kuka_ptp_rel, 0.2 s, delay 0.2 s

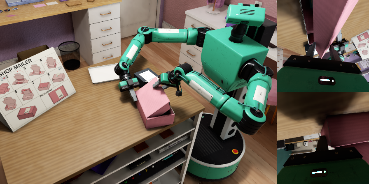R joints 89 32 -96 76 -33 50 -73, 693 -21 914, -3 87 -50, -100 -3 0, 0. L joints 95 39 -81 112 92 -62 148, 572 27 1004, 26 -56 -79, 90 -16 41, 48. Torso joints 515. Base. Camera 1169 931 1864, -35 -68 -64, -90 44 3

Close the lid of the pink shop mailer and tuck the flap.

R: PTP_REL {A1 0.03, A2 0.03, A3 -0.01, A4 0.09, A5 -0.02, A6 -0.05, A7 0.04}
R: GRIP(0.5)
L: PTP_REL {A1 -0.96, A2 0.67, A3 -0.33, A4 1.45, A5 -1.11, A6 0.62, A7 0.81}
L: GRIP(46.9)
